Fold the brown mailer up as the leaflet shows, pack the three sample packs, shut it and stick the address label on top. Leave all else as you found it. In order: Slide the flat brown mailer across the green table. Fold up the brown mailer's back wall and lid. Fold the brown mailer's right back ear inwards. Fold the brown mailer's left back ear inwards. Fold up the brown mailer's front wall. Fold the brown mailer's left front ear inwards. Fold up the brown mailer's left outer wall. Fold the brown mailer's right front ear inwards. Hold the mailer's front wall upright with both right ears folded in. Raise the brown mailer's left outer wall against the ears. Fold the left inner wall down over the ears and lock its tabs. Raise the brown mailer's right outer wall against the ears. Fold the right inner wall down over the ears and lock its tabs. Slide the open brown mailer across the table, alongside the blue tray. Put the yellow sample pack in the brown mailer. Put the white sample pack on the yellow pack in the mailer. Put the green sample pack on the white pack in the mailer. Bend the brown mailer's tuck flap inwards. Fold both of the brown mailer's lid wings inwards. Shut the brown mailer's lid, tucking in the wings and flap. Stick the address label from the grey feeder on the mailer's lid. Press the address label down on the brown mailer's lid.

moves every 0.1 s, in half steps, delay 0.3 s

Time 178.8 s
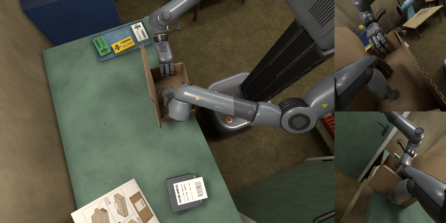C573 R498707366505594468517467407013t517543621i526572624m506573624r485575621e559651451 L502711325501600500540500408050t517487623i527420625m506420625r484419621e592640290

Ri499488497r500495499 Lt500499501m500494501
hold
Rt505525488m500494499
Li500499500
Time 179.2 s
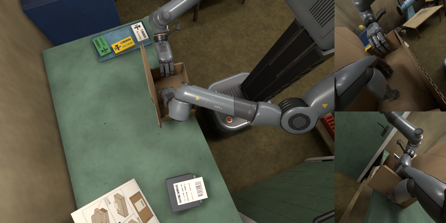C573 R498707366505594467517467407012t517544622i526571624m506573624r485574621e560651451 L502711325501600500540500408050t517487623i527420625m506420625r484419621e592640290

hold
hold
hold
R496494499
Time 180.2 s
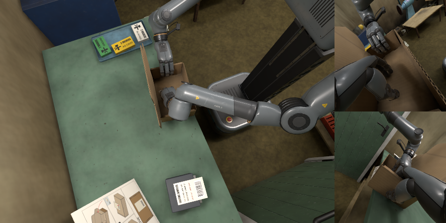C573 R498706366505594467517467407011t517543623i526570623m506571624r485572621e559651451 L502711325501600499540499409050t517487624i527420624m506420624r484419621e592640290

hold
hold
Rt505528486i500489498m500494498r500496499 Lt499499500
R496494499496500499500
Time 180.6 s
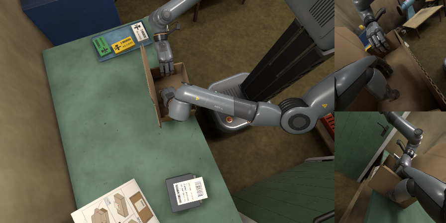C573 R498706366505594468517467407010t516544623i526570623m506571624r485572621e560651452 L502711325501600500540500409051t517487623i527420624m506420624r484419621e592640290

Lt499499501
hold
Li500500501
Rt504522490i500492498m500497499r500497499
R498496499498500499500t501508498i500497500m500499500r500499500
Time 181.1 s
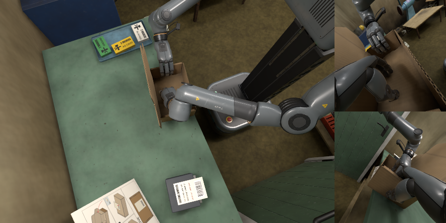C573 R498706366505594468517467407010t516543623i526569624m506570624r485572621e559651452 L502711325501600500541500409051t517487623i527420625m506420624r484419621e592640290

R497498497t500499500i500501500m500501500r500501500
R498500495500500500500i500502500m500502500r500502500
R500506496504500500500t500500499i500503500m500503500r500503500
R500512494513500501500t500500499i500503500m500503500r500503500
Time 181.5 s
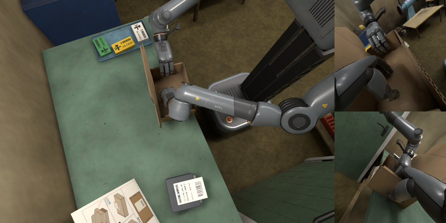C573 R498706366505595468517467407011t516542623i526569624m506570624r485572621e559651452 L502711325501600500541500409050t517486624i527420625m506420625r484419621e592640290

R499512491521500502500t501495499i501506500m500506500r499506500 Li500500499
R499510491526500504500t501484499i501508500m500507500r499507500
R497512490530500505500t502480499i501506501m500504501r500504500
R497510490531500503500t501485500i500502501m500500501r500500501
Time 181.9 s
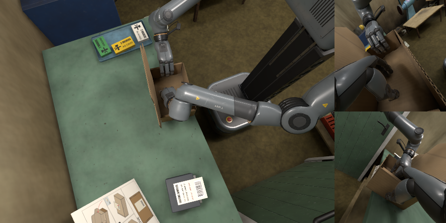C573 R498706366504596471517471406017t515539624i526571624m506573624r485574621e559651451 L502711325501600500541499409050t517487624i527420625m506420625r484419621e592640290

R497508490528500505500t500495500i500498500m500497500r500497500
R498506495518500503500t500501501i500496500m500496500r500496500
R497504497i500496500m500496500r500496500
Ri500496500m500496500r500496500
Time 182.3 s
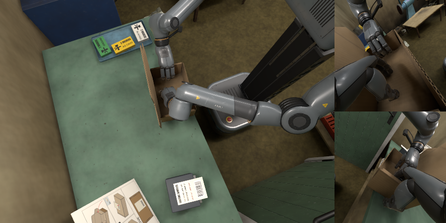C573 R498707364501600491518491402042t517520623i526579625m506579625r484580621e555649450 L502711325501600499541499409050t517487624i527420624m506420625r484419621e592640290

Ri500497500r500496500 Lm500495502
hold
hold
hold
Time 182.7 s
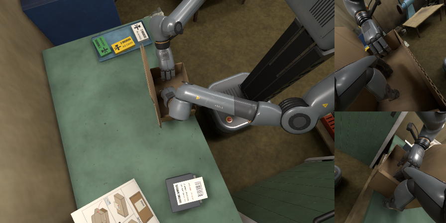C573 R498707364499600499518499402036t517521624i526574625m506574625r485575621e554648449 L502711325501600499541499409050t517486624i527420624m506419624r484419621e592640290

R497504497 Lt499500500
hold
hold
Lm500495502
hold
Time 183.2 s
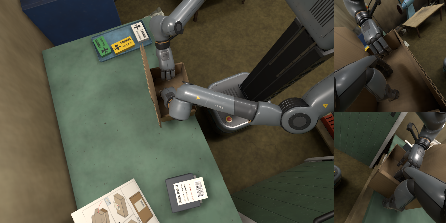C573 R499707364499600499518499402035t517521624i526572625m506572625r485572621e554648449 L502711325501600499541499409050t517487624i527420624m506420624r484419621e592640290

Rt500505500i500495500m500495500r500495500 Lt499499500
hold
Rt500505500i500495500m500495500r500495500
Rt500505500i500495500m500495500r500495500 Li500500501
Rt500505500i500495500m500495500r500495500
Rt500505500i500495500m500495500r500495500 Lm500496502
Rt500506500i500495500m500495500r500495500
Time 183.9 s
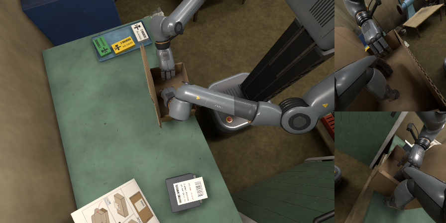C573 R499707364499600499518499402026t517526624i525568625m506567625r486568621e554648449 L502711325500600499541499409050t517487623i527420624m506420624r484419621e592640290

Rt500506500i500495500m500495500r500495500
Rt500503500i500495500m500499500r500499500
Rt500503499i500499500m500499499r500499500
Rt501515495i500494498m500496498r500497499 Li500499500
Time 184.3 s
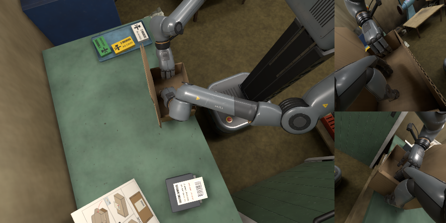C573 R499707364499600499518499402014t517531624i525562625m506562625r486562621e554648449 L502711325501600500541500409050t517487623i527420625m506420625r484419621e592640290

Rt502526490i499488495m500492497r500496498
Rt504532486i499483493m500490496r500494498
hold
R496502494m500492497 Li500499500m500496501
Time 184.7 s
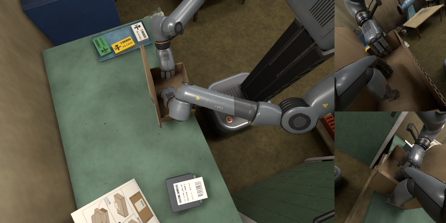C573 R499707364499600499518499402010t517533624i525559625m506561625r486561621e554648449 L502711325501600500541500409050t517487623i527420625m506420625r484419621e592640290

hold
hold
R495502496
hold
hold
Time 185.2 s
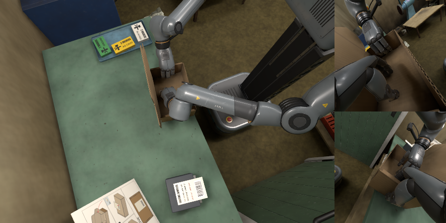C573 R499708364499600499518499402004t517537623i524556624m506558624r486559621e554648449 L502711325501600499541499409050t517487623i527420625m506420625r484419621e592640290

Li500499500
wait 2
R495502496
R494502498498500499500
R494502498494500498500 Li500498500
R496500500490500498500
R495500502486502497500
R493500502486502497500 Lm500497502
R494500504486500497500m500491496r500495498
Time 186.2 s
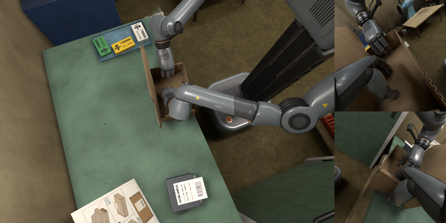C573 R498708364500600497518497402004t517537623i524556624m506558624r486559621e554648449 L502711325501600499541499409050t517487623i527420624m506419624r484419621e592640290

R494500504484500496500 Li500499501
R494500504484500496500
R494498504488502497500
R494498504494502500500
